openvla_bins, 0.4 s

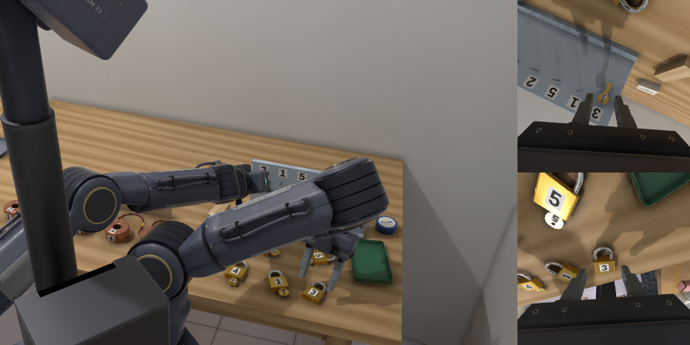R 128 232 1180, -26 94 22, 85 34 -41, 58. L -1 30 1317, 34 3 94, -93 13 33, 35. Camera 865, 7 -84 -54

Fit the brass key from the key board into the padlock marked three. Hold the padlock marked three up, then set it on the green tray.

124 144 132 128 129 128 133 133 127 143 128 128 127 81
